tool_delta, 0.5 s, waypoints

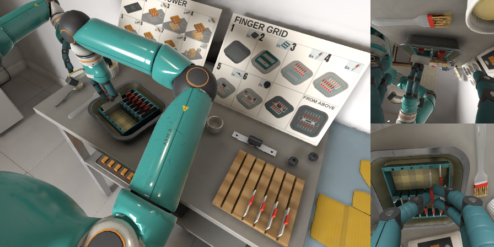R -221 490 497, 5 99 11, -72 -4 69, 1, tips 0 -10 145, 12 8 147, -12 8 147. L -319 471 655, 62 49 -62, 68 6 73, 126, tips 0 75 146, 12 -73 146, -12 -73 146. Camera 594, 3 78 63, 100 -4 0

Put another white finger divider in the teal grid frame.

R500501512498499501499t500511495i500493497m500492496 L499500500t500500500i500500500m500500500
